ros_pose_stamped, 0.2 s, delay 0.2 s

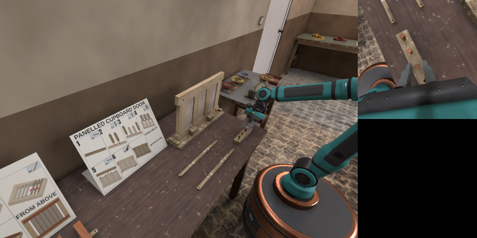R 449 75 58, 13 45 -88, 96 -27 1, 27. Base. Camera 195 1075 774, 51 -64 -58, -77 -64 3
pose: {position: {x: 0.4486, y: 0.0754, z: 0.0580}, orientation: {x: -0.771, y: -0.588, z: -0.197, w: 0.145}}
gripper: {position: 0.0274}
base: {forward: 0.0000, left: 0.0000, turn_left: 0.000}

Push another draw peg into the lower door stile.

pose: {position: {x: 0.4481, y: 0.0757, z: 0.0571}, orientation: {x: -0.771, y: -0.588, z: -0.197, w: 0.144}}
gripper: {position: 0.0004}
